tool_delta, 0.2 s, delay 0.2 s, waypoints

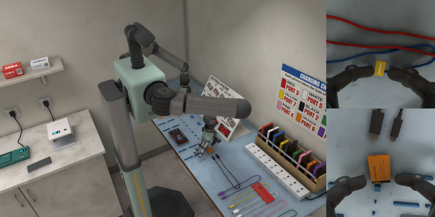R 169 1185 1174, -1 100 0, -79 -1 -61, 38, tips 0 -29 129, 23 103 129, 0 27 131, -23 100 131. L 64 1207 1730, 1 100 2, 96 -1 27, 17, tips 0 18 129, 23 -102 129, 0 -16 130, -23 -99 133. Base. Camera 2066, -6 59 81, 99 10 0

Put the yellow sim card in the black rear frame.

R500500500500500501501t500499500i500500500m500500500r500503497 L500500510500500499499t500499499i500500500m500500500r500495495 B500500500
